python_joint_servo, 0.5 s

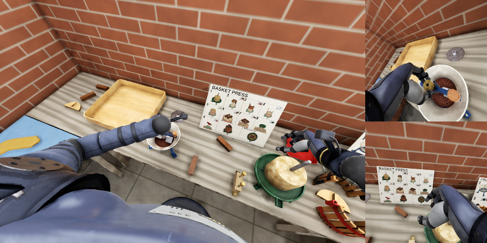R joints 1 79 -20 134 35 -49 94, 449 -268 1100, 18 47 -87, 93 -37 0, 27, tips 15 18 125, 15 76 125, 6 44 74, -10 40 66, -21 39 60. L joints 23 41 -52 117 5 -100 93, 450 237 956, 0 1 -100, -75 -66 0, 22, tips 14 -29 124, 24 -67 125, 6 -66 125, -10 -43 56, -22 -42 51. Torso joints 868. Base. Head 17 55. Camera 119 22 1568, 55 17 -82, 29 -96 0
right.servo_j([0.011, 1.375, -0.346, 2.345, 0.611, -0.863, 1.633])
right.gripper.move(0.027)
right.move_thumb(0.015, 0.018, 0.125)
right.move_index(0.015, 0.076, 0.125)
right.move_middle(0.006, 0.044, 0.074)
right.move_ring(-0.010, 0.040, 0.066)
right.move_little(-0.021, 0.039, 0.060)
left.servo_j([0.394, 0.712, -0.911, 2.048, 0.091, -1.747, 1.618])
left.gripper.move(0.022)
left.move_thumb(0.014, -0.029, 0.124)
left.move_index(0.024, -0.067, 0.125)
left.move_middle(0.006, -0.066, 0.125)
left.move_ring(-0.010, -0.043, 0.056)
left.move_little(-0.022, -0.042, 0.051)
torso.move(0.868)
base.move(0.000, 0.000, 0.000)
head.move(0.297, 0.959)

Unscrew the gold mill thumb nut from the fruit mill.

right.servo_j([0.009, 1.377, -0.345, 2.345, 0.611, -0.861, 1.634])
right.move_middle(0.006, 0.043, 0.075)
right.move_little(-0.021, 0.039, 0.059)
left.servo_j([0.394, 0.730, -0.913, 2.062, 0.103, -1.716, 1.591])
left.gripper.move(0.029)
left.move_thumb(0.014, -0.025, 0.124)
left.move_index(0.024, -0.071, 0.126)
left.move_middle(0.006, -0.070, 0.125)
